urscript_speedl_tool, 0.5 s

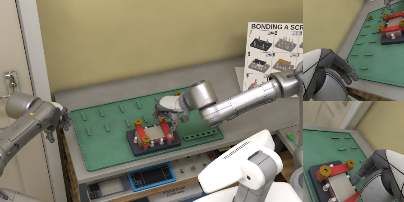R 101 1093 1016, -1 100 1, -81 -2 59, 23, tips 14 24 134, 16 80 135, 7 47 80, -11 44 71. L -249 1051 929, 0 100 0, -43 0 -90, 48, tips 13 -19 134, 25 -82 136, 7 -84 135, -11 -43 71. Base. Camera 2049, 3 69 72, 100 -5 0

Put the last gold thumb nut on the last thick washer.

speedl(in_tool([-0.241, 0.099, 0.001, -0.01, -0.02, 0.43]), a=5) # right
rq_move(204) # right
set_thumb([0.002, 0.002, 0.001]) # right
set_index([0.000, -0.002, 0.001]) # right
set_middle([0.000, 0.000, 0.000]) # right
set_ring([0.000, 0.000, 0.000]) # right
speedl(in_tool([0.000, 0.000, 0.000, 0.00, 0.00, 0.00]), a=5) # left
rq_move(199) # left
set_thumb([0.001, -0.030, -0.006]) # left
set_index([-0.002, 0.018, -0.004]) # left
set_middle([0.000, 0.019, -0.004]) # left
set_ring([0.000, 0.000, -0.004]) # left
set_base([0.000, 0.000, 0.000])
